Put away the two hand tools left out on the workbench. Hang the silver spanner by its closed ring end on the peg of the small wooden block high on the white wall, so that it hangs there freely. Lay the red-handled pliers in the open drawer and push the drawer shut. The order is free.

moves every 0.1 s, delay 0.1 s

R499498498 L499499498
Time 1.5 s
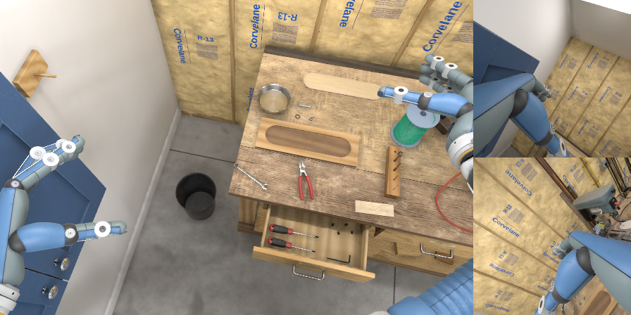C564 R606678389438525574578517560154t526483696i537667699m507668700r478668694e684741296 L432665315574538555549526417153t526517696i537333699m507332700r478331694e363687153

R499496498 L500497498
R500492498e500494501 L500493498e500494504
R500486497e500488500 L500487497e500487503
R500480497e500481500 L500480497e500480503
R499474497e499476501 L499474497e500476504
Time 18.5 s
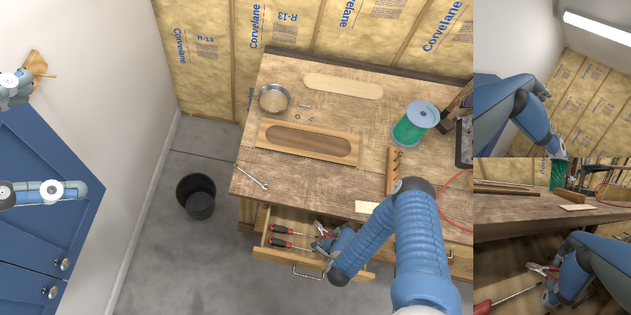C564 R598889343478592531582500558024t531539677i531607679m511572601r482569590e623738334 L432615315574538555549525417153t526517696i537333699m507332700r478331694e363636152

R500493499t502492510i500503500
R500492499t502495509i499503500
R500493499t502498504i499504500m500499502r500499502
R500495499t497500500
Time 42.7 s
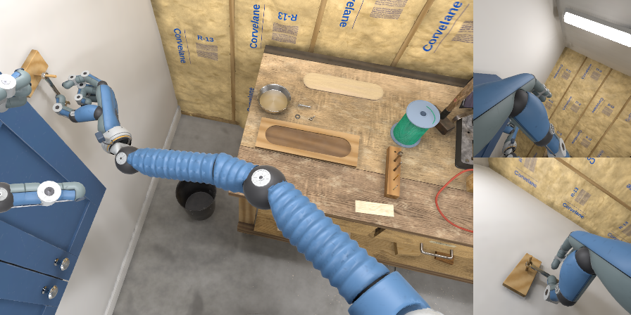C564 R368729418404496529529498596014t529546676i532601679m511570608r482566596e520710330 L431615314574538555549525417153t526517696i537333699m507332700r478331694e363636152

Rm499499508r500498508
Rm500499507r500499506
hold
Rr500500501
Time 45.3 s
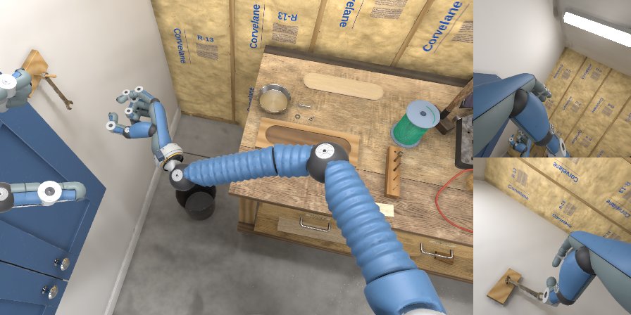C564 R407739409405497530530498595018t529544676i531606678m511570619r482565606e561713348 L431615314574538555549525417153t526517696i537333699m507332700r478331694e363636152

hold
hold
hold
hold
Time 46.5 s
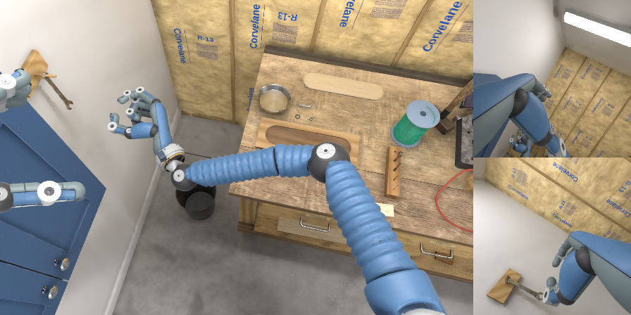C564 R407739409404496529529498596018t529544676i531606678m511570619r482565606e562714348 L431615314574538555549525417153t526517696i537333699m507332700r478331694e363636152

done
